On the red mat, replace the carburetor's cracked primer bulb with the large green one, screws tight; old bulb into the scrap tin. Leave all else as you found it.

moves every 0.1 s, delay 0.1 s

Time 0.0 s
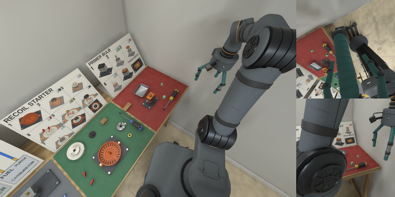C557 R588635367500600500594500467128e571544313

hold
B500500504
B500500514
B500500527
B500500541
B500500552
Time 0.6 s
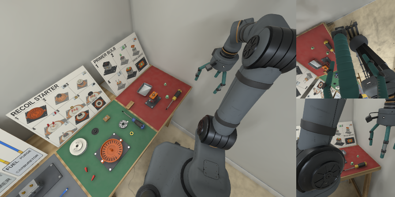C557 R588635367500600500594500467128e571544313

B500500562
B500500569
B500500574
B500500576
B500500574
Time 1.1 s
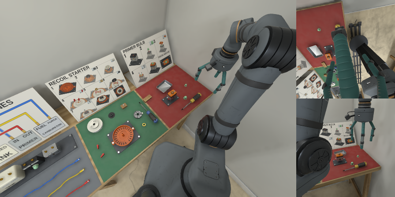C557 R588635367500600500594500467128e571544313

B500500570
B500500565
B500500557
B500500546
B500500533
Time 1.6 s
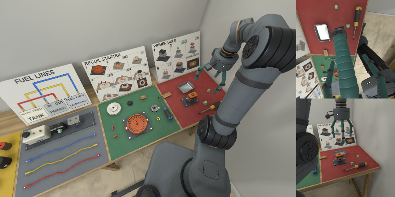C557 R588635367501600500594500467128e571544313

B500500519
hold
hold
R500504500500502500460 B500500500
R500508501500506500460
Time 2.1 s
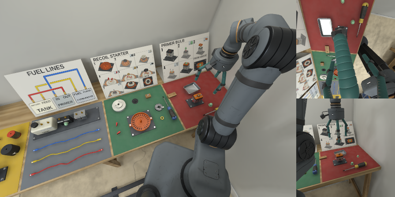C557 R587636367500600500594500465126e571544313

R499516502500511500460
R500522502500516500460
R500525502500518500464
R500524502500517500500
R500517501500512500500
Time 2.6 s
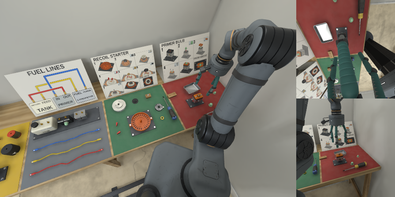C557 R588647368500600500581500442089e571546318

R500509500500507500500
R500504500501503500500
R500502500
R500501500500501500500
hold
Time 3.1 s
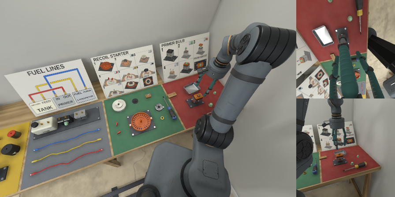C557 R588650368500600500577500436080e572547320

hold
hold
R505503499500500500472
R511506498
R521511496
R530516494
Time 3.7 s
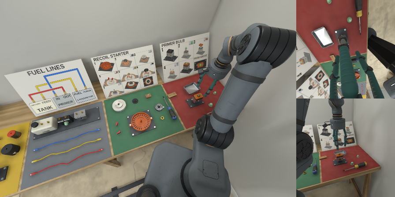C557 R591652367500600500577500436069e575548321

R539522491
R546525490
R549526490
R550526490
R549526490
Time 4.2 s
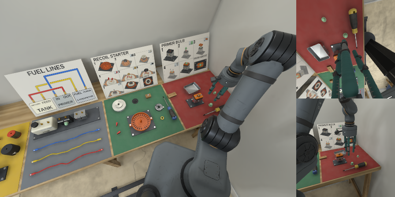C557 R614664363500600499577500436052e592555324

R548526490
R543523491
R534518493
R522511496
R512506498
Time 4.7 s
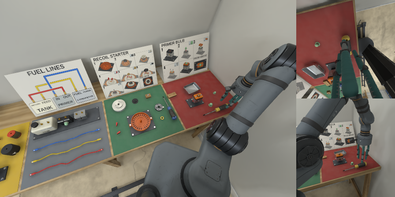C557 R637677358499600499577500436052e608564325

R505502500
R503501500
hold
R501501500
hold
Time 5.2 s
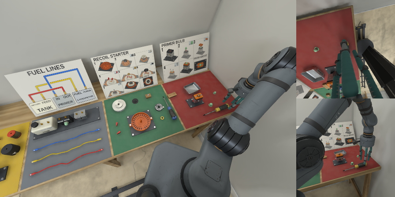C557 R639678358500600500577500436052e609565325

R500500500
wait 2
R501505500
R502511501500499500500
R502517502
R502521502500499500500
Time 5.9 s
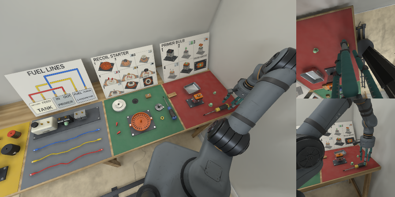C557 R639681358500600500577500436052e611568326

R501519501
R501514500
R500507500
hold
hold
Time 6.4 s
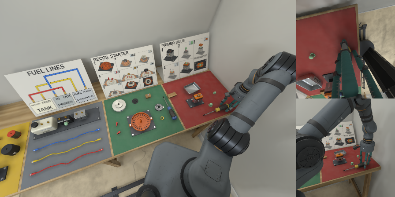C557 R640688358500600500577500437052e613572328

R500500500501500500488
hold
R501500499500500500500
hold
hold
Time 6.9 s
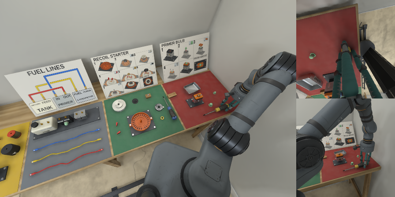C557 R640688358500600500577500437041e613572328

hold
R499493500
R498485500
R494472498
R489462496500500499500
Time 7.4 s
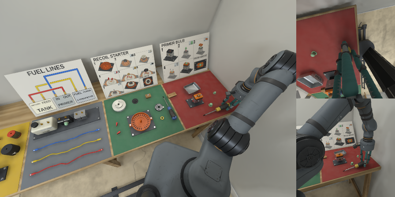C557 R638682358500600500577500437041e610567326

R484456494501500496500
R479457492502500493500
R474460491503500490500
R472464489504500487500
R470469488505500485500
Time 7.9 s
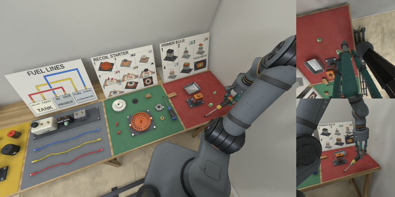C557 R627660353516599507577492436041e589548314

R470475489505500485500
R473482491504500487500
R477488492502500489500
R484497494501500493500
R491504497500501497500
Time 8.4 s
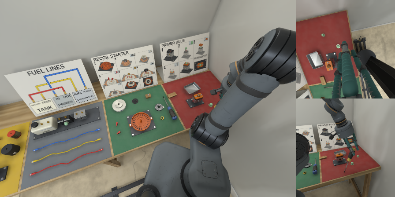C557 R615650349538591515574480436041e565541303

R496507498499501500500
hold
hold
R499503499499500500497
hold
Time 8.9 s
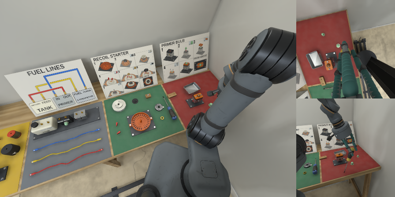C557 R613652348539591515573480435040e563541304

hold
R499505499
R498508498499500502500
R497509495498500505500
R497510491496501509500
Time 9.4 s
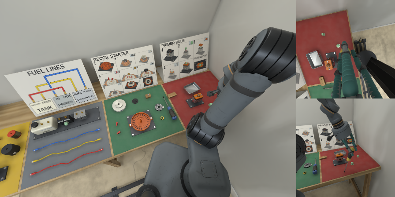C557 R613652348537592515574481436040e565541304

R497511489494501513500
R496511489493501515500
R495511490494500515500
R494511492494500515500
R494512494495500514500
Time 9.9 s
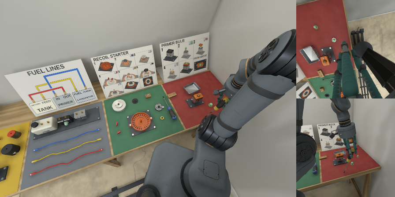C557 R612654344515599505577492437039e577542304

R494513497496500513500
R495512499497500509500
R495510500498500506500
R494504498
R494497497499500501500
